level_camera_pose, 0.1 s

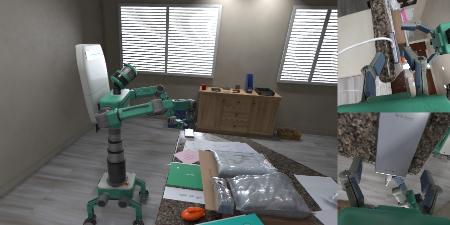R 200 703 1538, 0 100 0, -100 0 7, 105. L 180 734 1604, 56 -1 -83, -1 -100 1, 40. Base. Camera 1655, 1 35 94, 100 -4 0
R550676634500600500400500507105 L545683651556499417499400501040 B500500500

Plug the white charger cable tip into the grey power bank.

R548668634500600500400500507105 L539683654556499417499400501040
